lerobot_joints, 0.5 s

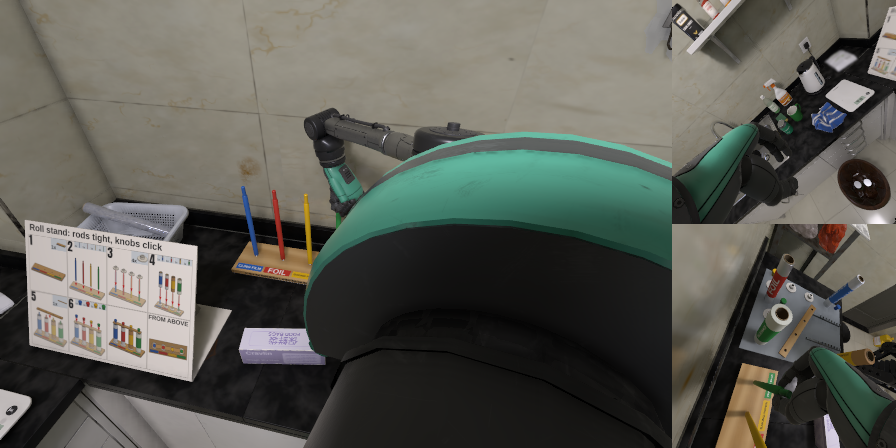R joints 37 74 -38 54 74 -98 160, 335 -677 1024, 34 -4 -94, -93 8 -35, 4, tips 16 33 124, 16 60 126, 7 45 63, -10 43 56, -22 42 51. L joints 40 87 -20 134 72 -83 53, 386 301 1253, -1 0 -100, -99 -14 1, 30, tips 15 -24 125, 24 -69 126, 6 -69 126, -10 -41 66, -21 -39 59. Torso joints 433. Base. Head -63 38. Camera 40 -77 1505, 35 -70 -62, -89 -45 0
{"right_j1.pos": 36.6, "right_j2.pos": 73.9, "right_j3.pos": -38.2, "right_j4.pos": 53.9, "right_j5.pos": 73.6, "right_j6.pos": -97.5, "right_j7.pos": 159.9, "right_grip.pos": 4, "right_thumb_x.pos": 15.6, "right_thumb_y.pos": 33.4, "right_thumb_z.pos": 123.9, "right_index_x.pos": 15.5, "right_index_y.pos": 59.9, "right_index_z.pos": 125.7, "right_middle_x.pos": 6.8, "right_middle_y.pos": 44.9, "right_middle_z.pos": 63.1, "right_ring_x.pos": -10.3, "right_ring_y.pos": 43.1, "right_ring_z.pos": 56.2, "right_little_x.pos": -22.0, "right_little_y.pos": 42.0, "right_little_z.pos": 51.2, "left_j1.pos": 39.5, "left_j2.pos": 87.4, "left_j3.pos": -20.4, "left_j4.pos": 134.5, "left_j5.pos": 72.4, "left_j6.pos": -83.3, "left_j7.pos": 53.1, "left_grip.pos": 32, "left_thumb_x.pos": 14.7, "left_thumb_y.pos": -24.1, "left_thumb_z.pos": 124.6, "left_index_x.pos": 24.2, "left_index_y.pos": -69.4, "left_index_z.pos": 125.9, "left_middle_x.pos": 6.0, "left_middle_y.pos": -69.3, "left_middle_z.pos": 125.6, "left_ring_x.pos": -10.3, "left_ring_y.pos": -40.6, "left_ring_z.pos": 66.4, "left_little_x.pos": -21.2, "left_little_y.pos": -39.3, "left_little_z.pos": 59.3, "t1.pos": 433.4, "forward.pos": 0.0, "left.pos": 0.0, "turn_left.pos": 0.0, "pan.pos": -63.1, "tilt.pos": 38.2}

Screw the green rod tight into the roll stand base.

{"right_j1.pos": 30.9, "right_j2.pos": 80.0, "right_j3.pos": -39.9, "right_j4.pos": 62.9, "right_j5.pos": 71.9, "right_j6.pos": -88.2, "right_j7.pos": 126.0, "right_grip.pos": 10, "right_thumb_x.pos": 15.6, "right_thumb_y.pos": 30.1, "right_thumb_z.pos": 123.9, "right_index_x.pos": 15.2, "right_index_y.pos": 63.9, "right_index_z.pos": 125.4, "right_middle_x.pos": 6.8, "right_middle_y.pos": 44.9, "right_middle_z.pos": 63.0, "right_ring_x.pos": -10.4, "right_ring_y.pos": 43.4, "right_ring_z.pos": 56.0, "right_little_x.pos": -21.6, "right_little_y.pos": 42.0, "right_little_z.pos": 51.2, "left_j1.pos": 39.5, "left_j2.pos": 87.3, "left_j3.pos": -20.4, "left_j4.pos": 134.4, "left_j5.pos": 72.3, "left_j6.pos": -83.3, "left_j7.pos": 53.1, "left_grip.pos": 31, "left_thumb_x.pos": 14.8, "left_thumb_y.pos": -23.8, "left_thumb_z.pos": 124.5, "left_index_x.pos": 24.2, "left_index_y.pos": -68.7, "left_index_z.pos": 125.9, "left_middle_x.pos": 6.0, "left_middle_y.pos": -69.3, "left_middle_z.pos": 125.5, "left_ring_x.pos": -10.3, "left_ring_y.pos": -40.6, "left_ring_z.pos": 66.5, "left_little_x.pos": -21.6, "left_little_y.pos": -39.3, "left_little_z.pos": 58.6, "t1.pos": 433.4, "forward.pos": -0.1, "left.pos": 0.0, "turn_left.pos": 0.0, "pan.pos": -63.0, "tilt.pos": 38.2}
